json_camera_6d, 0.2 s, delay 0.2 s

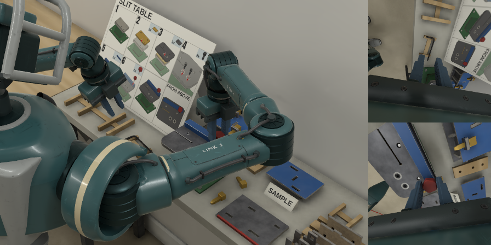R 87 30 1471, 0 78 62, 85 -33 42, 28. L -182 -39 1525, 25 61 75, 73 -63 27, 22. Base. Camera 1070, 0 -78 -62
{"right": {"position": [0.087, 0.030, 1.471], "rotation": [-0.531, -0.529, 0.662, 0.848, -0.330, 0.416], "gripper": 0.028}, "left": {"position": [-0.182, -0.039, 1.525], "rotation": [-0.640, -0.481, 0.599, 0.727, -0.632, 0.270], "gripper": 0.022}, "base": [0.000, 0.000, 0.000]}

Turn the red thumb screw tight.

{"right": {"position": [0.087, 0.030, 1.471], "rotation": [-0.874, -0.302, 0.380, 0.486, -0.550, 0.680], "gripper": 0.039}, "left": {"position": [-0.182, -0.039, 1.525], "rotation": [-0.640, -0.481, 0.599, 0.727, -0.632, 0.270], "gripper": 0.022}, "base": [0.000, 0.000, 0.000]}
